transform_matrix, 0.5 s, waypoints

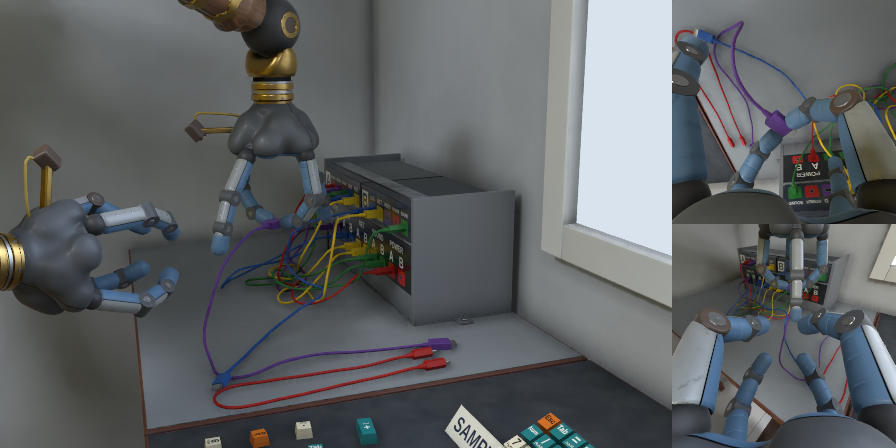R 454 2 980, 56 81 -17, 51 -50 -70, 55, tips 0 -37 179, 37 0 178, 0 38 178, -38 0 179. L 588 165 968, -1 0 -100, -84 54 1, 14, tips 0 16 162, 116 0 177, -1 -17 162, -115 0 177. Base. Camera 728 -830 1209, -5 97 -23, 100 5 -3
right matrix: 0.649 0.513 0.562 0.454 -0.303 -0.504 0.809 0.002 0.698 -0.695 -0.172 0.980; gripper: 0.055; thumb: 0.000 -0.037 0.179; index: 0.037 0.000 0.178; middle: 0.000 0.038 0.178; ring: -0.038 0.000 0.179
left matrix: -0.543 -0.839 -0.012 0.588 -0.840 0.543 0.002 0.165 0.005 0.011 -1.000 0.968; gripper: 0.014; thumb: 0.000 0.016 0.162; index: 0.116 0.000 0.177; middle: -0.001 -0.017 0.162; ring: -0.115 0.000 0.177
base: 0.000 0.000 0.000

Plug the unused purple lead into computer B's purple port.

right matrix: 0.652 0.518 0.554 0.447 -0.295 -0.499 0.815 0.010 0.698 -0.695 -0.173 0.980; thumb: 0.000 -0.038 0.179; index: 0.038 0.000 0.179; middle: 0.000 0.038 0.179
left matrix: -0.547 -0.837 -0.005 0.597 -0.837 0.547 0.001 0.167 0.002 0.005 -1.000 0.964; gripper: 0.000; thumb: 0.000 0.001 0.150; index: 0.117 0.000 0.176; middle: 0.000 0.006 0.143; ring: -0.115 0.000 0.178
